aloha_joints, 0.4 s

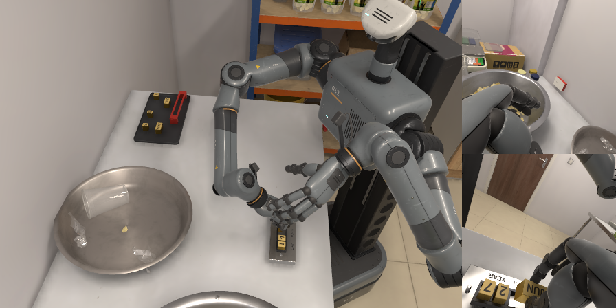R joints 84 28 -97 79 -37 61 92, 386 121 83, -17 2 -99, -67 73 13, 7, tips 17 29 123, 25 61 125, 6 45 64, -14 43 56. L joints 25 67 24 132 -115 96 -79, 480 221 417, 53 -57 -62, -70 -71 6, 96, tips 17 13 122, 29 -106 123, 6 -107 125, -18 -107 121. Torso joints 575. Base. Camera 815 662 1109, -29 -62 -73, -91 41 1
[0.441, 1.169, 0.413, 2.295, -2.012, 1.668, -1.387, 1.00, 0.017, 0.013, 0.122, 0.029, -0.106, 0.123, 0.006, -0.107, 0.125, -0.018, -0.107, 0.121, 1.467, 0.493, -1.701, 1.377, -0.643, 1.060, 1.599, 0.07, 0.017, 0.029, 0.123, 0.025, 0.061, 0.125, 0.006, 0.045, 0.064, -0.014, 0.043, 0.056, 0.575, 0.000, 0.000, 0.000]

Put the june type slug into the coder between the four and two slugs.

[0.441, 1.170, 0.413, 2.296, -2.012, 1.668, -1.387, 1.00, 0.017, 0.013, 0.122, 0.029, -0.106, 0.124, 0.006, -0.107, 0.125, -0.018, -0.107, 0.121, 1.452, 0.493, -1.698, 1.378, -0.644, 1.058, 1.579, 0.00, 0.022, 0.050, 0.117, 0.023, 0.042, 0.117, 0.006, 0.044, 0.064, -0.013, 0.042, 0.057, 0.575, 0.000, 0.000, 0.000]
